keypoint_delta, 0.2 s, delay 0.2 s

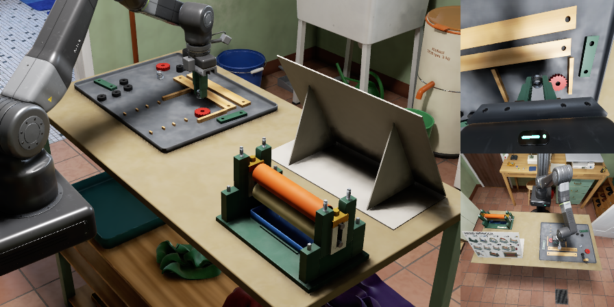R -95 839 1747, 0 100 0, 57 0 -82, 21. Base. Camera 890, -1 51 86, 100 1 0

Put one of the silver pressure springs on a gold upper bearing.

R537467411511501481489501514 B500500500
